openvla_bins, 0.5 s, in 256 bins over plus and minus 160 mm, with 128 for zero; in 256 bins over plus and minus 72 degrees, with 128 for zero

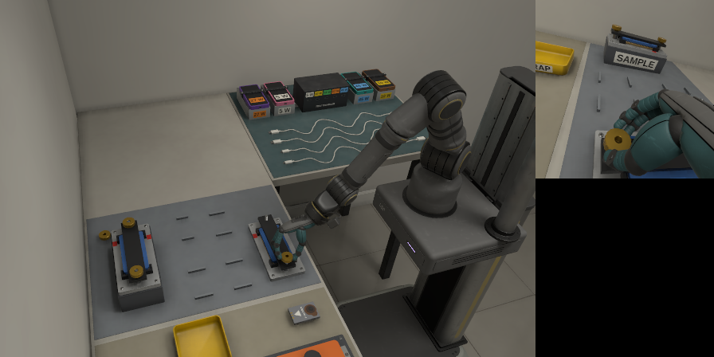R 50 195 1211, -14 97 21, -98 -17 10, 24, tips 12 21 104, 20 58 105, 5 58 105. Base. Camera 988, 4 -77 -64

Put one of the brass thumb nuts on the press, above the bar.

127 132 131 129 127 127 27 128 131 127 128 126 127 128 126 127 128 128 128
